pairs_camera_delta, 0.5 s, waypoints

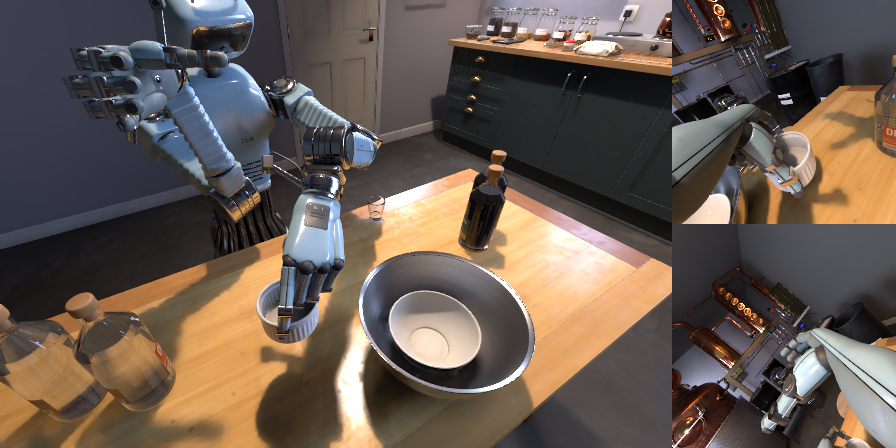R -166 -165 317, 95 12 -29, -31 52 -80, 108, tips 16 23 126, 25 155 127, 7 155 127, -11 156 122, -28 156 103. L -71 114 450, -26 80 54, -2 -56 83, 51, tips 15 -36 129, 17 -139 128, 7 -69 66, -10 -65 57, -22 -63 51. Camera 526, -4 -79 -61

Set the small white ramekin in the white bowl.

R: position x=+0 y=+0 z=+0 | L: position x=+179 y=-49 z=-23 rotation rx=-0.7 ry=-19.5 rz=-14.8 grip=-15 thumb thumb_x=+2 thumb_y=-17 thumb_z=+1 index index_x=+1 index_y=+28 index_z=+1 middle middle_x=+0 middle_y=+0 middle_z=+1 ring ring_x=+0 ring_y=+0 ring_z=+0 little little_x=+1 little_y=+0 little_z=+0
